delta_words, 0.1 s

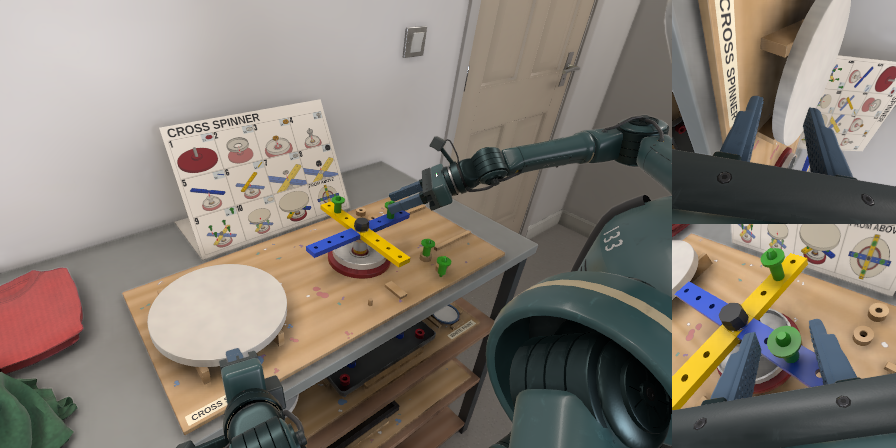R 145 456 805, -85 50 12, 15 2 99, 45. L -130 520 400, -35 44 83, -17 -90 40, 38. Base. Camera 588, 2 54 84, 100 -3 0

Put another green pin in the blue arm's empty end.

R right 17 up 20 near 7 ccw 1 tipright 1 open 2 L right 0 tipaway 0 B500500500
